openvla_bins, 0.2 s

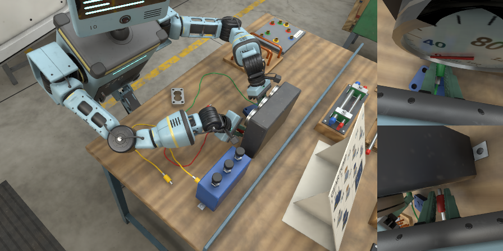R 217 25 1099, 69 22 69, -49 85 21, 16. L 329 -77 1186, 35 81 48, -64 58 -51, 16. Base. Camera 928, 6 -61 -79

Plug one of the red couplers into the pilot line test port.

127 128 128 124 136 131 0 128 128 128 128 128 128 1 128 128 128
